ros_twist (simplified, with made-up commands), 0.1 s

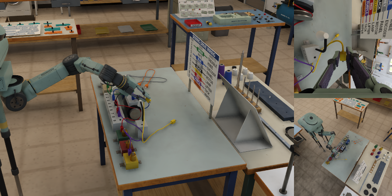R 902 -168 220, 76 12 -64, 65 0 76, 18. Base. Camera 632 -1668 1060, 16 86 -49, 98 -18 1

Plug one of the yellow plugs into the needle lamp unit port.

twist: {linear: {x: -0.007, y: -0.015, z: 0.002}, angular: {x: 0.57, y: -0.11, z: -0.45}}
gripper: {position: 0.008}
cmd_vel: {linear: {x: 0.000, y: 0.000}, angular: {z: 0.00}}
